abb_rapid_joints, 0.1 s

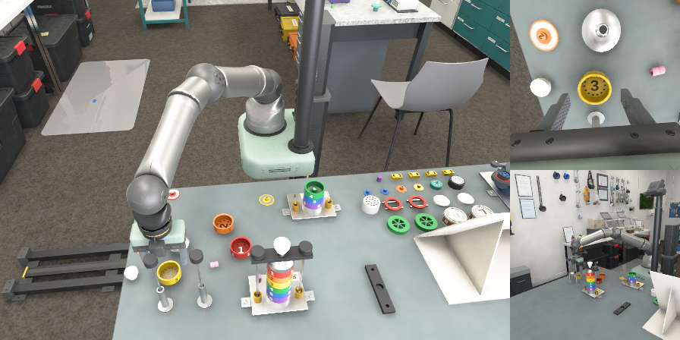R joints -53 58 27 50 -24 76 -16, 350 621 62, 0 1 -100, -100 0 0, 72. Torso joints 437. Camera 188 1133 789, -7 -74 -66, -100 10 0
MoveAbsJ [-52.5,58.4,27.1,49.7,-23.6,75.9,-16.3], vmax, fine, tool0;
g_MoveTo 72.3;
Set_torso [437.1];

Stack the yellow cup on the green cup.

MoveAbsJ [-52.4,59.5,26.7,51.3,-23.8,73.3,-15.9], vmax, fine, tool0;
